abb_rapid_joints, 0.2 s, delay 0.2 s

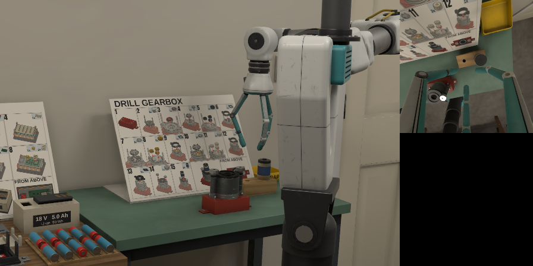R joints 70 118 -75 110 -82 83 -13, 242 -572 153, 0 1 -100, -99 -11 0, 51, tips 0 -32 200, 28 16 200, -28 16 200. Torso joints 381. Base. Camera -153 1188 500, 30 -94 -18, -95 -31 4
MoveAbsJ [70.2,118.0,-74.7,109.9,-82.0,83.5,-13.5], vmax, fine, tool0;
g_MoveTo 50.7;
Set_thumb [0.0,-31.6,199.6];
Set_index [27.8,15.6,199.6];
Set_middle [-27.5,15.6,199.6];
Set_torso [381.4];
Set_base [0.0,0.0,0.0];

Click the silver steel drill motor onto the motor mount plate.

MoveAbsJ [70.7,119.5,-77.0,104.8,-81.9,82.4,-13.8], vmax, fine, tool0;
g_MoveTo 52.1;
Set_thumb [0.0,-32.0,199.6];
Set_index [28.4,15.8,199.8];
Set_middle [-28.2,15.9,199.7];
